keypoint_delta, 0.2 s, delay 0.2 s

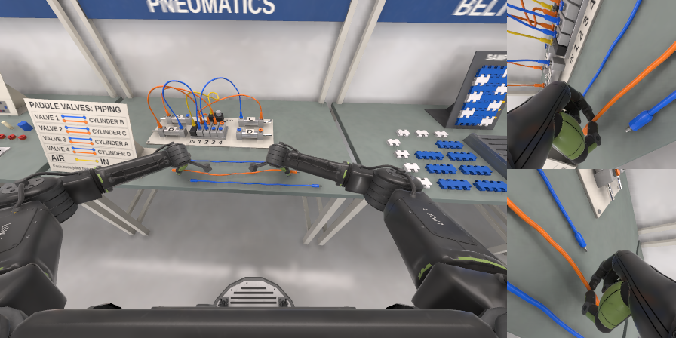R 155 566 460, 47 88 -7, 1 7 100, 0, tips 18 36 106, 19 50 108, 6 44 63, -10 41 57, -22 41 51. L -318 567 464, -49 87 -6, -2 -8 -100, 0, tips 18 -36 107, 19 -50 108, 6 -45 63, -10 -41 56, -22 -41 51. Base. Head 0 50. Camera 1443, 0 77 64, 100 0 0

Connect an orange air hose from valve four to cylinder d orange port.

R517420501441523499441523508t501512493i503488491m500501499r500502499l500501498 L491419502562524497561524497t501487493i503513491m500499500r499499499l500499499 B500500500
